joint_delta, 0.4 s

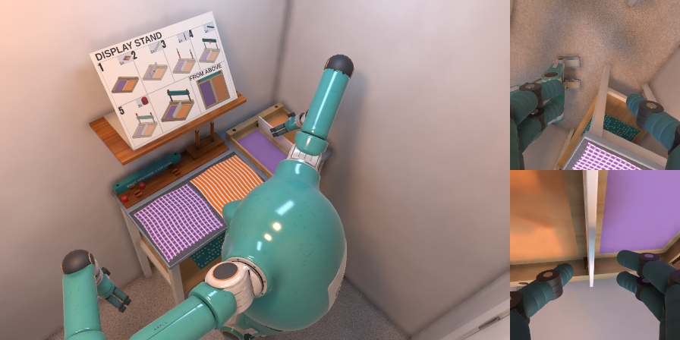R joints 16 132 -86 123 103 30 -73, 224 -614 93, 62 -17 -76, 34 94 7, 41, tips 0 -30 146, 12 29 146, -12 29 146. L joints 76 92 -68 117 -76 84 41, 362 343 148, -14 -6 -99, 99 -1 -14, 60, tips 0 39 146, 12 -38 146, -12 -38 146. Torso joints 471. Base. Camera -100 565 1270, 21 -60 -77, -90 -42 8

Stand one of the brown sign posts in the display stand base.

R439526616430195482999500t500500500i500500500m500500500 L501501501500501500500501t500500500i500500500m500500500 B500500500
